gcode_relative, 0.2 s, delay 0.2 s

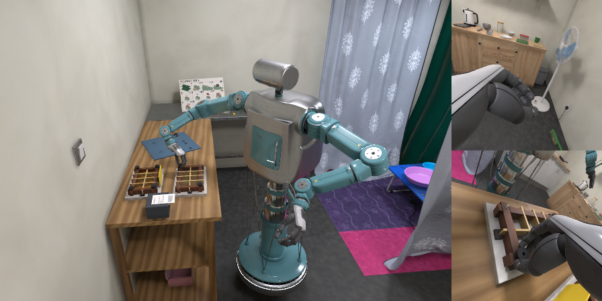R 337 -495 65, -1 0 -100, -12 99 0, 21, tips 15 28 125, 24 64 126, 6 64 125. L 505 423 221, 78 -25 -57, -31 -95 0, 13, tips 15 -33 124, 21 -61 125, 4 -61 125. Base. Camera 1190 925 1020, -58 -67 -47, -75 66 -1

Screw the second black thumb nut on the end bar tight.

T1 G91 G1 X0.0 Y0.4 Z0.1 A-0.1 B-0.2 C-12.8 S3.7
T1 M100 (thumb) 0.9 10.5 -2.9
T1 M100 (index) -0.5 -5.2 -2.1
T1 M100 (middle) -0.5 -4.3 -1.7
T2 G91 G1 X0.0 Y0.0 Z0.0 A0.0 B0.0 C0.0 S12.9
